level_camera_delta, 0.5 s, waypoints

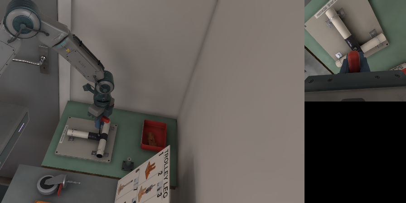R -48 932 894, 0 100 0, 53 0 85, 17. Base. Camera 1041, 12 65 75, 98 -19 0

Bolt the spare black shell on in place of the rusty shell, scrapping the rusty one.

R500501495501369500483 B500500500
